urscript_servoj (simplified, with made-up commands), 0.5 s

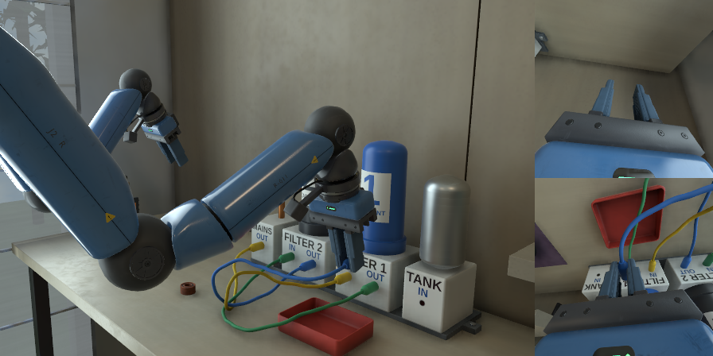R joints 5 25 98 4 -108 -17, 611 -245 126, 27 5 -96, -24 97 -2, 16. L joints 21 22 117 2 -108 -9, 571 390 215, 50 15 -85, -19 98 6, 36. Torso joints 708. Base. Camera 83 -827 410, 52 83 -19, 85 -53 1
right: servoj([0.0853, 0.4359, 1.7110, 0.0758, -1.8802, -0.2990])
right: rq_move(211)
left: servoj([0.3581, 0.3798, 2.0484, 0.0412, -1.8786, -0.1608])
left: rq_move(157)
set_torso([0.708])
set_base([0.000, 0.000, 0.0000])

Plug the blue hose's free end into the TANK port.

right: servoj([0.2004, 0.5671, 1.3113, 0.0760, -1.6882, -0.3647])
right: rq_move(255)
left: servoj([0.3592, 0.3796, 2.0482, 0.0418, -1.8785, -0.1614])
set_base([0.000, 0.000, -0.0003])
